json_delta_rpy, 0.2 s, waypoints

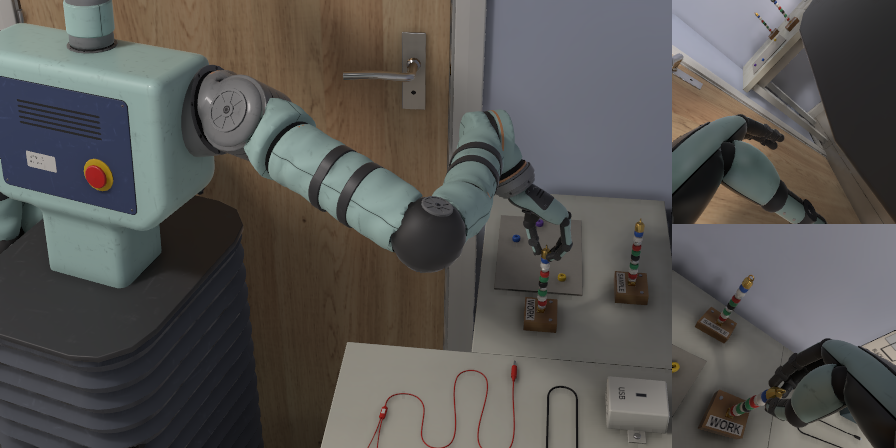R 242 -605 132, 0 0 -100, -8 -100 0, 8, tips 11 29 104, 21 50 105, 5 49 105. L 249 60 81, 0 0 -100, -42 91 0, 81, tips 13 10 103, 18 -89 104, 3 -90 105. Base. Camera -1062 -901 1102, 74 36 -57, 42 -91 -4

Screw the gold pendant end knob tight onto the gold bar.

{"right": {"position": {"x": -1.2, "y": -0.2, "z": 0.4}, "rotation": {"roll": 0.2, "pitch": -0.2, "yaw": 44.9}, "grip": 0.17, "thumb": {"thumb_x": 0.1, "thumb_y": -2.5, "thumb_z": 0.0}, "index": {"index_x": 0.0, "index_y": 2.5, "index_z": 0.0}, "middle": {"middle_x": 0.0, "middle_y": 3.0, "middle_z": 0.0}}, "left": {"position": {"x": 0.3, "y": 0.0, "z": -0.1}, "rotation": {"roll": -0.1, "pitch": -0.2, "yaw": 0.5}, "thumb": {"thumb_x": -0.1, "thumb_y": -0.1, "thumb_z": 0.0}}, "base": {"forward": -0.1, "left": 0.0, "turn_left": 0.0}}
